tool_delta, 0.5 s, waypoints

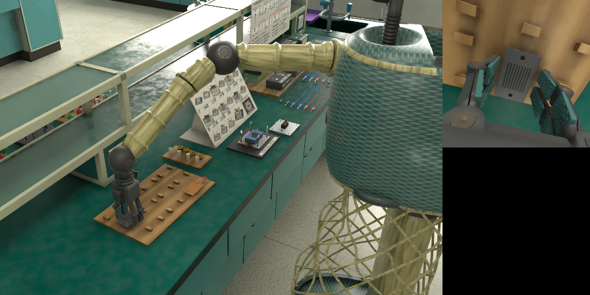R -322 1063 1247, 0 100 0, 84 0 -54, 60. Base. Camera 1934, 0 53 85, 100 0 0

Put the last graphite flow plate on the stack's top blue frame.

R500500506500500500500 B500500500
